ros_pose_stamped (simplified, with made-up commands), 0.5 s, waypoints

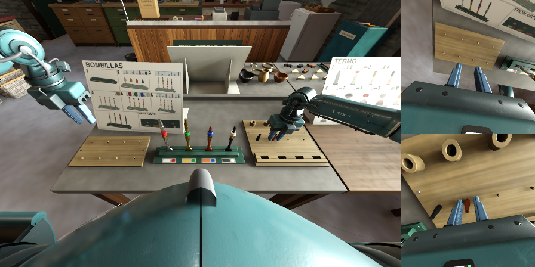R 476 -329 24, 0 0 -100, 0 -100 0, 26. L 421 377 190, 0 0 -100, 1 -100 0, 30. Base. Head 0 50. Camera 106 0 493, 64 0 -77, 0 -100 0
right_pose: {position: {x: 0.4760, y: -0.3289, z: 0.0243}, orientation: {x: 1.000, y: -0.001, z: 0.002, w: 0.001}}
right_gripper: {position: 0.0256}
left_pose: {position: {x: 0.4206, y: 0.3775, z: 0.1897}, orientation: {x: -1.000, y: -0.003, z: 0.000, w: 0.000}}
left_gripper: {position: 0.0303}
base: {forward: 0.0000, left: 0.0000, turn_left: 0.000}
head: {pan: 0.001, tilt: 0.871}

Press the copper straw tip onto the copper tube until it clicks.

right_pose: {position: {x: 0.4762, y: -0.3284, z: 0.0242}, orientation: {x: 1.000, y: -0.001, z: 0.001, w: 0.001}}
right_gripper: {position: 0.0000}
base: {forward: -0.0003, left: -0.0002, turn_left: 0.000}
